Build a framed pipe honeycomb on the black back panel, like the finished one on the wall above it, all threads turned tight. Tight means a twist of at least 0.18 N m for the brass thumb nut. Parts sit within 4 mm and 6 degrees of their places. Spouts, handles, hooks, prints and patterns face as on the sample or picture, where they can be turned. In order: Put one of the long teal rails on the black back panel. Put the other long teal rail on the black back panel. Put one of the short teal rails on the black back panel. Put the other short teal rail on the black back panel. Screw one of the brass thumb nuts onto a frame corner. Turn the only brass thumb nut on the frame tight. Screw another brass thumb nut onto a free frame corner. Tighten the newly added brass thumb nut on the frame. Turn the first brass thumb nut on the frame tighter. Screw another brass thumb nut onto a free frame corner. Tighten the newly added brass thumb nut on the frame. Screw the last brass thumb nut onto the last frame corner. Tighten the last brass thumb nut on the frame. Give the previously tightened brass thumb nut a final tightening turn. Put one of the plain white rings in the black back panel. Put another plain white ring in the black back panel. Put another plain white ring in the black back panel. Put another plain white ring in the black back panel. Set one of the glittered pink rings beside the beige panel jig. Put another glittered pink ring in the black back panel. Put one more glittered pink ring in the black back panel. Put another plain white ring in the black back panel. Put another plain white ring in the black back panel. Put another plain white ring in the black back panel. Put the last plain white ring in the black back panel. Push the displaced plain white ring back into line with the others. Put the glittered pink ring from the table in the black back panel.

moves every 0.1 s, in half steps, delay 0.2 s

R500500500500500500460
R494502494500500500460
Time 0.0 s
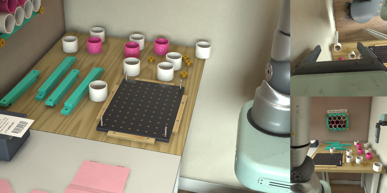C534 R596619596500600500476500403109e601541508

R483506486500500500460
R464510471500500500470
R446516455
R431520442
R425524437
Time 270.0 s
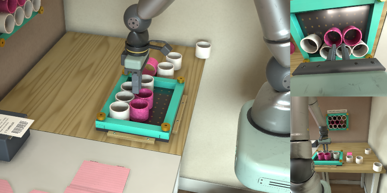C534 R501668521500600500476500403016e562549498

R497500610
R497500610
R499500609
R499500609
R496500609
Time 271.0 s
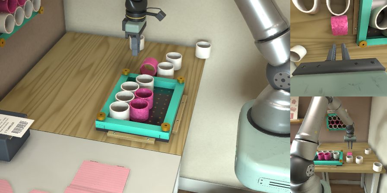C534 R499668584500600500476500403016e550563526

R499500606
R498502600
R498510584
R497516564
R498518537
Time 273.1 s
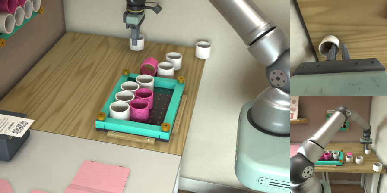C534 R498679617500600500476500403016e545585548

hold
hold
hold
hold
R500486500
R500468500
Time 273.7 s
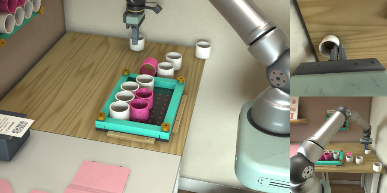C534 R498679617500600500476500403004e545585548

R500442500
R500426497
R505432483
R509450464
R517472436
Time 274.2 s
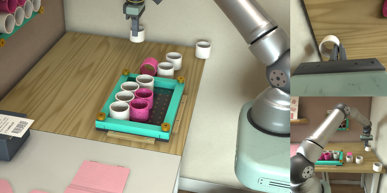C534 R499664615500600500476500403004e548578545

R525490413
R529498400e522436430
R530500399
R530500399
R529500400
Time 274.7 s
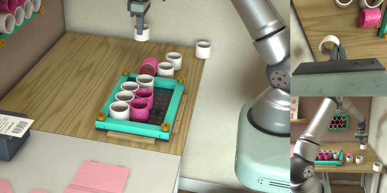C534 R505661592500600501476500403004e554561528

R527500399
R528500397
R530498399
R529498400
R529500400
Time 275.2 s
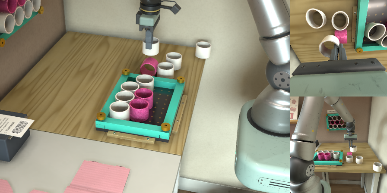C534 R512661567500600500476500403004e565550512

R529500400
R526500403
R526500409
R522504424
R517506442
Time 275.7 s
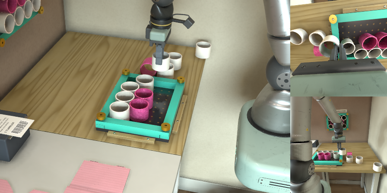C534 R521661538500600500476500403004e578543500

R509510464
R505512480
hold
hold
hold
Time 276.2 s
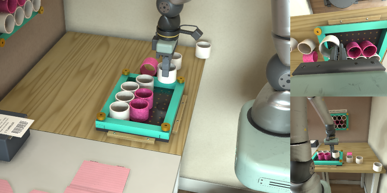C534 R523663528500600500476500403004e581542498

R499506501
R497512503
R497516503
R499518501
R499518501
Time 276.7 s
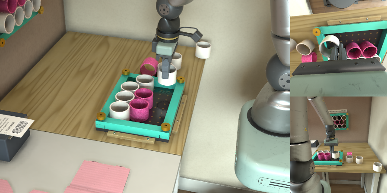C534 R523665529500600500476500403004e579543499

R496516502
R497516500
R500514500
R500514500
R500518500
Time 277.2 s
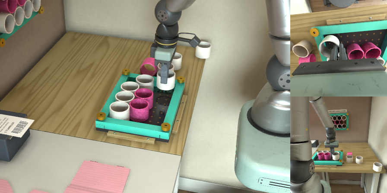C534 R522670529500600500476500403004e575544500

R500522500
R501524501
R501520501
R499514501
R500506500
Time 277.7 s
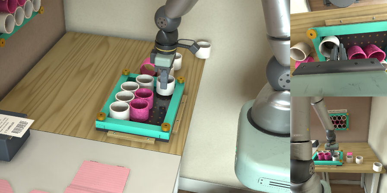C534 R522675529500600500476500403004e570546502

hold
hold
R500502500500502500512
hold
hold
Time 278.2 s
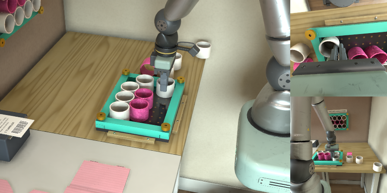C534 R522676529500600500475500403016e570546502

hold
R500492500
R500478500
R506466508
R513462527
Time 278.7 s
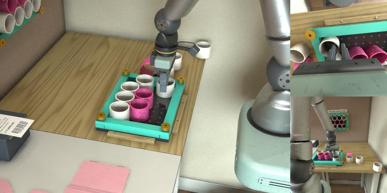C534 R522675529500600500475500403016e571545501

R528470552
R542486575
R549498591
R551500595
R553500595
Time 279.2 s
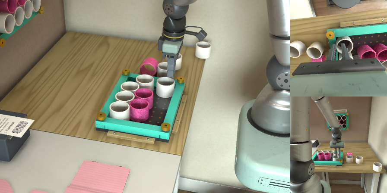C534 R532668548500600500475500403016e577544504

R552500596
R552500596
R553500598
R553500598
R552500596
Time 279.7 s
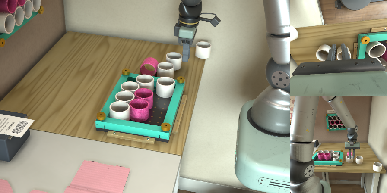C534 R546668571500600500475500403016e576546515

R552502593
R550502592
R543506582
R536512564
R525516543
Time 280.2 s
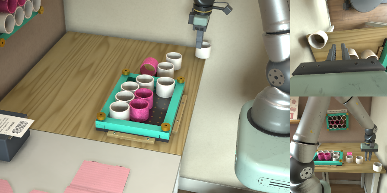C534 R559669597500600500475500403016e576552530

R512518522
R503514508
hold
R500502500
hold
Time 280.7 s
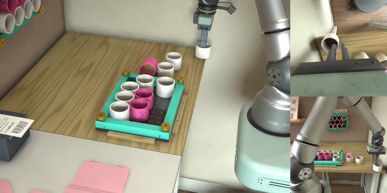C534 R563673603500600500475500403016e575555535

hold
R500508500
R500518500500498500500
R500524500
R500524500
R500520500
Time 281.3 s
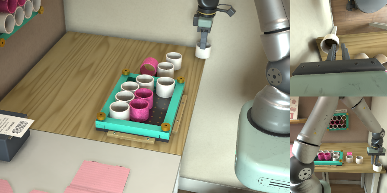C534 R563677603500600500476500403016e574556537

R500514500
hold
hold
R500500500500500500484
hold
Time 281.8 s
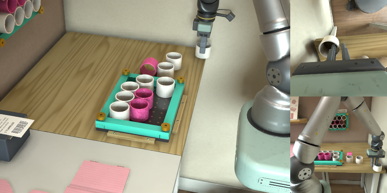C534 R563679603500600500476500403016e574558539

hold
hold
hold
hold
R500484500
R500466500
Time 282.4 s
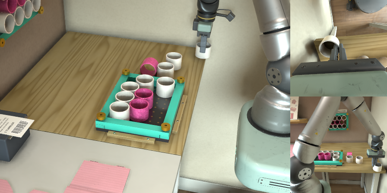C534 R563679603500600500476500403004e574558539

R500440500
R497424497
R490432479
R479454455
R467476430
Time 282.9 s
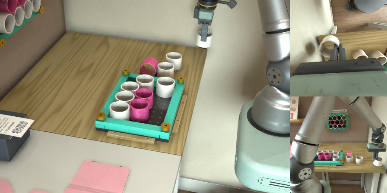C534 R562664601500600500476500403004e577552530

R458492411
R452500402
R451500401
R452500399
R452500399
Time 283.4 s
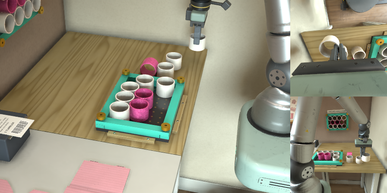C534 R550661578500600500476500403004e581545514

R451500401
R451500401
R452500399
R454500401
R451500401
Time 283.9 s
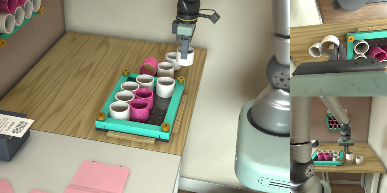C534 R537661550500600500476500403004e585542503

R452500402
R454500404
R455500408
R461504422
R470508439
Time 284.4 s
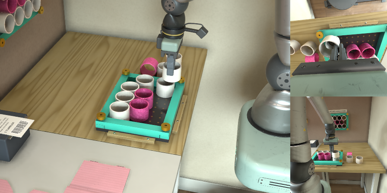C534 R523661521500600500476500403004e585541497

R482510461
R491512480
R496508493
hold
R500500500
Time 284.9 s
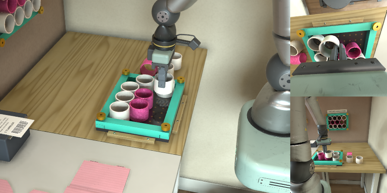C534 R519664514500600500476500403004e582542496

hold
hold
R500504503
R500510503
R500514503
R501516501
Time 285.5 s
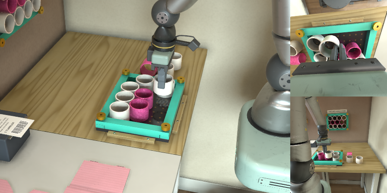C534 R519665514500600500476500403004e581542496

R499518501
R496518504
R497516503
R499514501
R500514500
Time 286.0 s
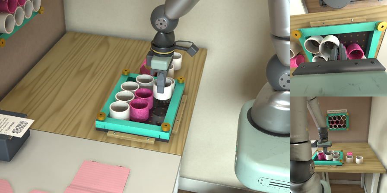C534 R519669515500600500476500403004e576543497

R500516500
R500520500
R500524503
R500520503
R500514500
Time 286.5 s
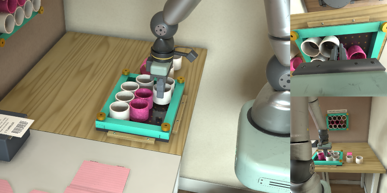C534 R519675515500600500476500403004e572545498

hold
R500502500
hold
hold
R500500500500500500512
hold
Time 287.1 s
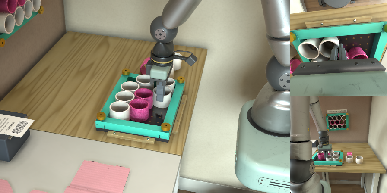C534 R519676515500600500476500403004e570545499

hold
hold
R500494500
R500480500
R503468508
R505462524
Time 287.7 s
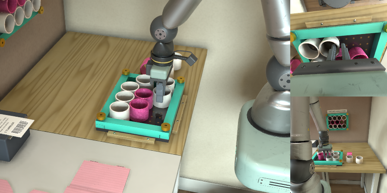C534 R519674515500600500476500403016e572544498

R508470549
R515486575
R519498593
R521500600
R522500601
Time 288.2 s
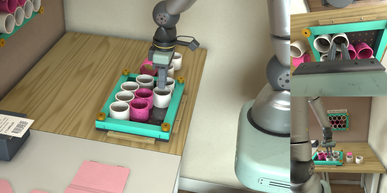C534 R522668530500600500476500403016e576544501

R521500600
R520500601
R521502603
R522502598
R519500593
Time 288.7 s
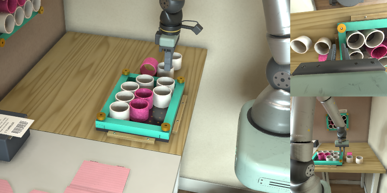C534 R527668556500600499476500403016e573547512

R518504580
R514514566
R508518544
R503518523
R502514507
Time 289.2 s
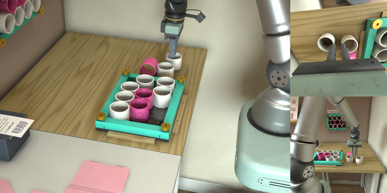C534 R532671578500600499476500403016e569551523

hold
hold
hold
R499508499
R499518499
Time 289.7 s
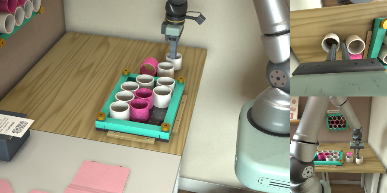C534 R533673579500600500476500403016e569552524

R500524500
R501524501
R500520500
R500514500
R500506500501500501500
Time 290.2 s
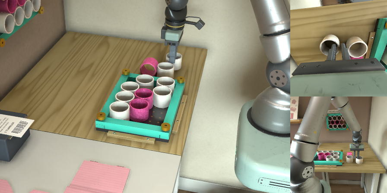C534 R533678579500600500476500403016e566554527

hold
hold
R500500500500500500484
hold
hold
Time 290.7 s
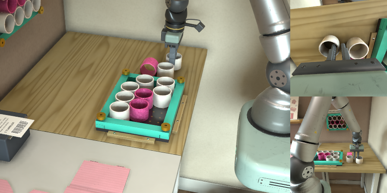C534 R533679579500600500476500403005e566554527

hold
hold
hold
R500486500
R500468500
R500444500
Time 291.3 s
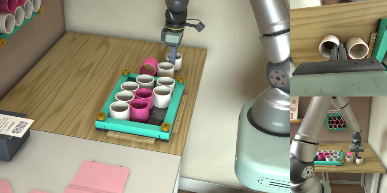C534 R533678579500600500476500403004e567554526

R499426499
R495430482
R493450461
R487474432
R481492410
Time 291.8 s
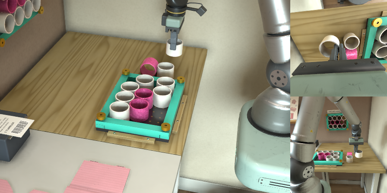C534 R531661573500600501476500403004e574548517

R478500399
R479500397
R479500394
R477500396
R479500397
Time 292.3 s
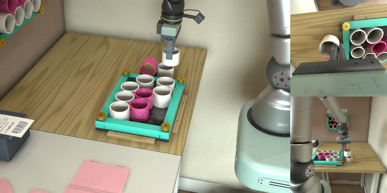C534 R526661548500600501476501403004e580543505

R479500397
R477500396
R477500396
R479498400
R482500406
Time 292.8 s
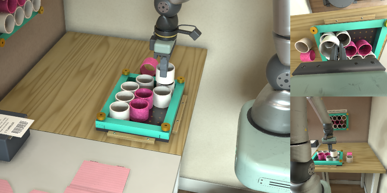C534 R520661519500600501476501403004e583541497

R484504421
R487508438
R492510462
R497512480
R498508493
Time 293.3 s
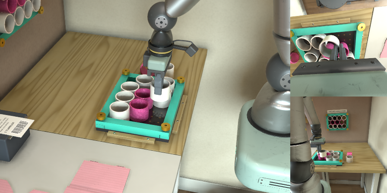C534 R516662500500600500476500403004e582542493

hold
hold
hold
R499506501
R500510503
R500514503
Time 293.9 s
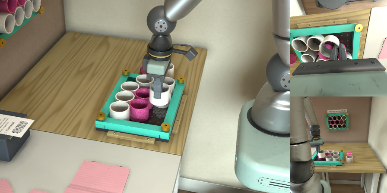C534 R516663499500600500476500403004e580542493

R501516501
R499518501
R497518503
R497516503
R499514501
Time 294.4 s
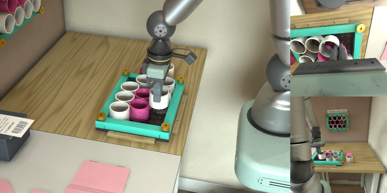C534 R516668500500600500476500403004e577543494

R500516500
R500518500
R500522500
R501524501
R500518503
